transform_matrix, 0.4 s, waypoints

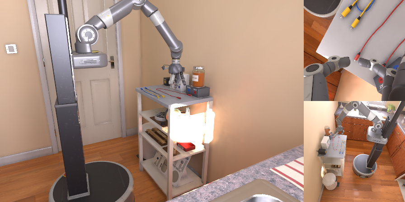R 624 -57 940, -2 -1 -100, 74 67 -2, 18, tips 0 -22 158, 30 124 158, 0 20 160, -30 123 159. Base. Camera -11 -1358 1292, 32 90 -30, 94 -34 -1
matrix: -0.669 0.743 -0.024 0.624 0.744 0.669 -0.009 -0.057 0.009 -0.024 -1.000 0.940; gripper: 0.018; thumb: 0.000 -0.022 0.158; index: 0.030 0.124 0.158; middle: 0.000 0.020 0.160; ring: -0.030 0.123 0.159
base: 0.000 0.000 0.000

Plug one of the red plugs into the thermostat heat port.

matrix: -0.713 0.701 0.017 0.641 0.701 0.713 0.028 -0.053 0.007 0.032 -0.999 0.937; gripper: 0.017; thumb: 0.000 -0.022 0.157; index: 0.030 0.125 0.157; ring: -0.030 0.125 0.156
